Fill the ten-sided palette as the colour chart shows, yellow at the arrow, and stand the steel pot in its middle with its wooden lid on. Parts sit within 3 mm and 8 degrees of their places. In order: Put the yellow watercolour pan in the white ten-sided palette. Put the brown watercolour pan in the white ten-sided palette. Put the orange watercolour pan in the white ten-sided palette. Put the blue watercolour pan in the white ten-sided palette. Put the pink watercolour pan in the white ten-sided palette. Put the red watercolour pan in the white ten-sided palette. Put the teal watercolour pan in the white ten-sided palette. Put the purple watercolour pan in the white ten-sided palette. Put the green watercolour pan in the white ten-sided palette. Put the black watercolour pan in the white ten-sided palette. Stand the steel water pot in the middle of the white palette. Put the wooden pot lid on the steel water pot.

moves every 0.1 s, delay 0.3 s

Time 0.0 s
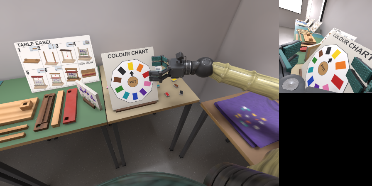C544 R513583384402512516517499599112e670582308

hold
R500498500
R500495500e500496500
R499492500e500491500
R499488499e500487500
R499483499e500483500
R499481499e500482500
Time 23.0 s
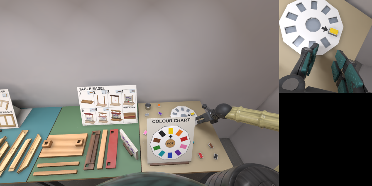C544 R611699387487591540594499533044e674584277

R507506452
R507508454499498500500
R506510463499498500500
R505509475500498501500
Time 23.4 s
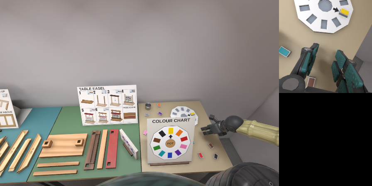C544 R616701364486591539593499536044e677584256

R504507487
hold
R502502501499500500500
hold
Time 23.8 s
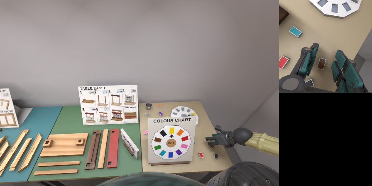C543 R621703356484591539592499539044e680581249

hold
hold
hold
R496497499
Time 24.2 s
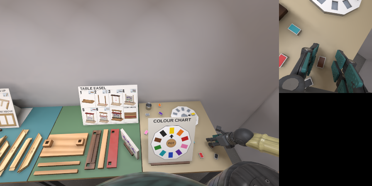C544 R620704355484591538592500539044e678581248

R496497499
R497498499
R498499499
hold
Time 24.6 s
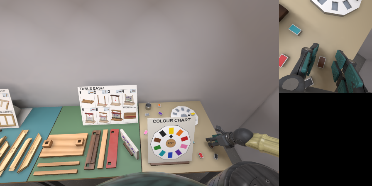C544 R619703355484591538592500539044e677581248

hold
hold
R500501502
B500500498
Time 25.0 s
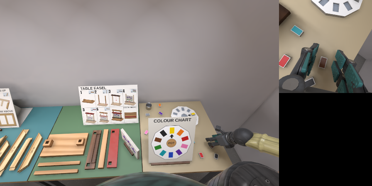C543 R620702356485591538592499539044e680581249

R497499501500499500500 B500500495
R496498501 B501500493
R494499502 B501500491
R492499504500499500500 B501500489
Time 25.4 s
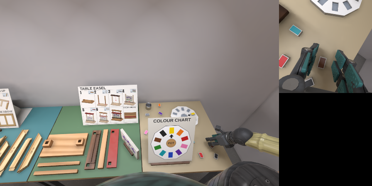C544 R619703356484591538592500539044e678581250

R491499505500498500500 B501500487
R491500507500498500500 B501500486
R489501509500497500500 B501500484
R487500510500497500500 B501500482
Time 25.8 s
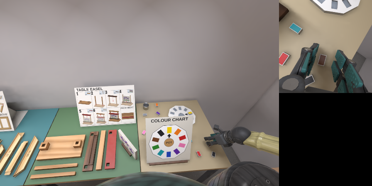C544 R617703358483591538591500541044e680582253

R485499510500497500500 B501500481
R483499510500497500500 B501500480
R481499511500496500500 B501500478
R479499512500496500500 B501500477
